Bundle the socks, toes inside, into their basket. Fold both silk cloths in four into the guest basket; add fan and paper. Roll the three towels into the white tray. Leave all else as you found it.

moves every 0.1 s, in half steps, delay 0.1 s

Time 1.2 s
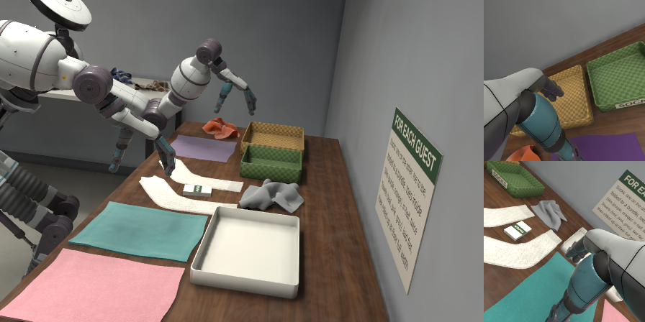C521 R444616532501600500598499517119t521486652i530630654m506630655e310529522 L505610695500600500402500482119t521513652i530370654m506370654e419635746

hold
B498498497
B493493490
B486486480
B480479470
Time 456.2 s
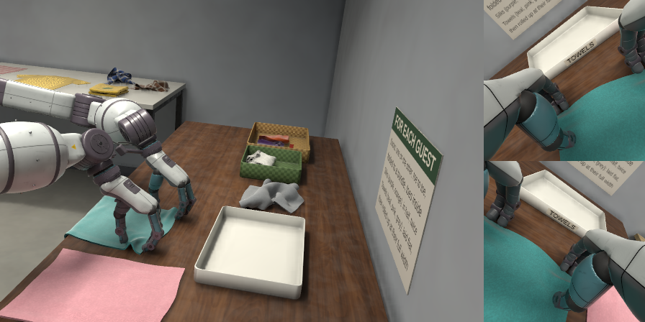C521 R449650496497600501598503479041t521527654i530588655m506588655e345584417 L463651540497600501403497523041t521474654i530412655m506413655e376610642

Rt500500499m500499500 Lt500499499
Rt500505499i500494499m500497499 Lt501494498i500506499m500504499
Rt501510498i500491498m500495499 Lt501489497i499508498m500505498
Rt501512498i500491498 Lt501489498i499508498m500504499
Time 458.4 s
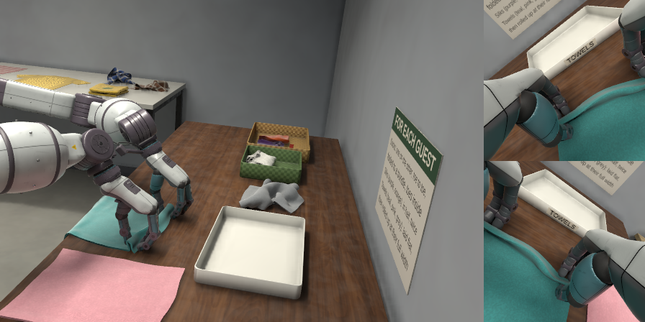C521 R449651496497600501598503479016t521539653i530574654m506576654e346584417 L462651540497600501403497523018t522462653i530424654m506423654e376610642

Rm500496499 Lt501489497i500507498m500505498
Rt500507498i500495499m500497499 Li500505499
Rt500506498m500497499 Lm500503499
Lt500495499i500504499
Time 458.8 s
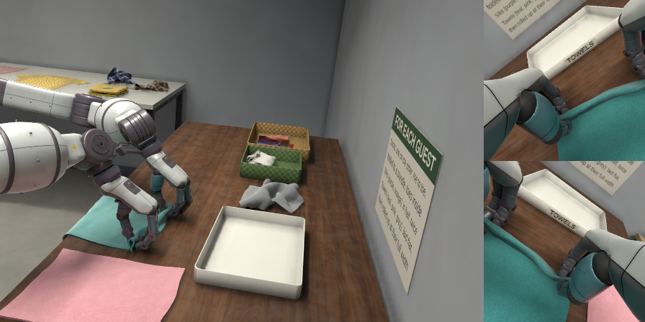C521 R449651496497600501598503479003t522546651i530569654m506571653e346584417 L462651540497600501403497523005t522454651i530430653m506428653e376610642

Rt500507498i500495498 Li500505499m500502500
Rm500498500 Lt500494498
Lm500502500
Ri499494498 Lt500493498i499506498m500503500
hold
Rt500507498
Lt501492498i500506498
Lm500502499
hold
Li500507498
L502502499
hold
Lm500503499
L500502500
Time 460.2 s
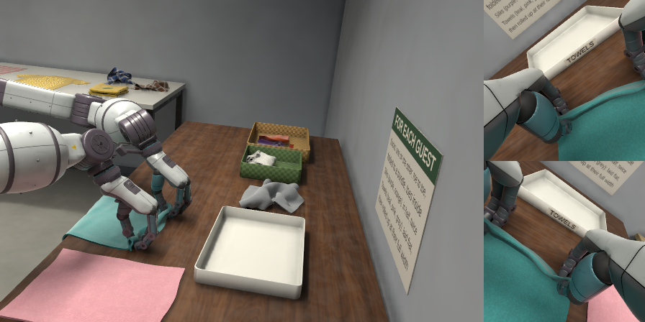C521 R449651496497600501598503479003t522546651i529569653m506570653e346584417 L463651540497600501403497523003t522454652i530430654m506431653e376610641

Lt501491498
R500500500 L500500500
R500492500 L500494500
R500484500 L500486500i499508497m500503499
R500480500 L500480500
R500478500 L500478500t500491497
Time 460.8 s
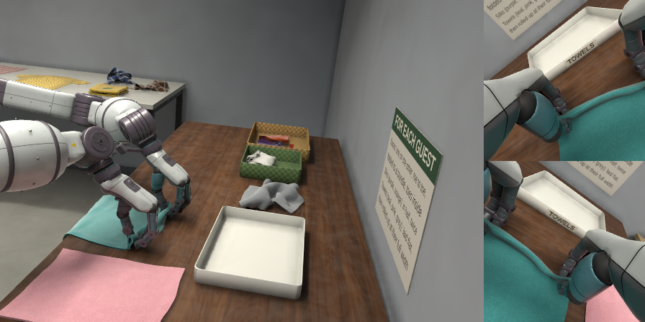C521 R449649496497600501598503479003t522547651i529569653m506569653e345583417 L463650540497600501403497523003t522453652i530430654m506431654e376610641

R504474499 L502474499
R507468500500498497500 L503470500499500498500t501491497
R507466500e499480498 L503466500
R504468499499498498500 L502466499499500498500
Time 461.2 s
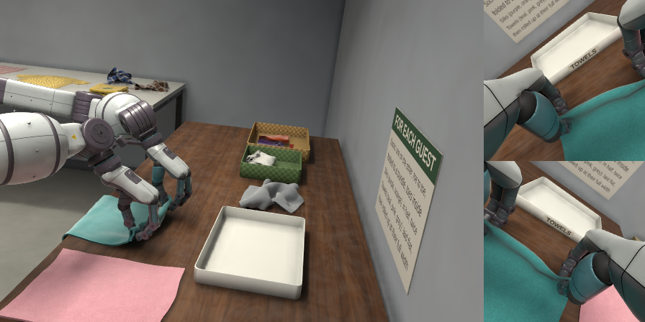C521 R450643496498600501598502480003t522547651i529569653m506569653e345581417 L463644540498600501403498523003t522453652i529430654m506431654e377608641

R504468499499498498500 L502464499499500498500e504480499
R504466499499496498500 L502468499500500497500e504478499
R506466498500496497500 L503468500
R506472498 L502472499499500498500
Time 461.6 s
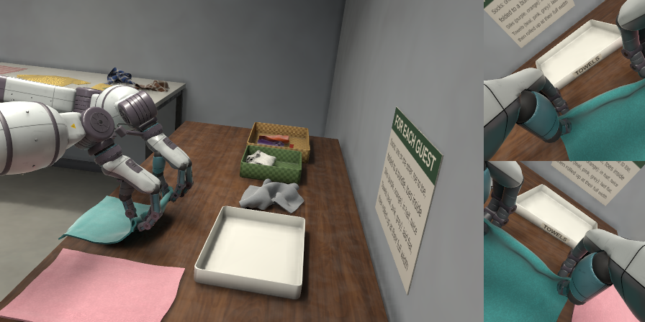C521 R451635495499600500598501482002t522547651i529569654m506569653e345577416 L463637539499600500403499523003t522453652i529430654m506431654e378604641

R504484499 L502482499
L500494500
hold
hold
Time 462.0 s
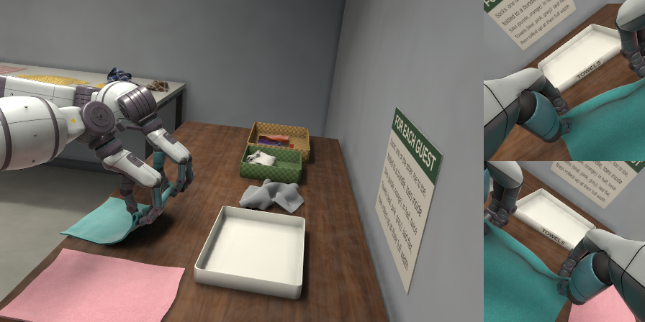C521 R452633495500600500598500482002t522547651i529569654m506569653e345576416 L463634539500600500403500523003t522453652i529430654m506431654e378603641

hold
R515478496499496496500 L512480499500500497500
R531456494498494494500 L522458496501500494500
R540442492498494494500 L526442495500500493500
R539446495499494496500e507474512 L526444495500502493500
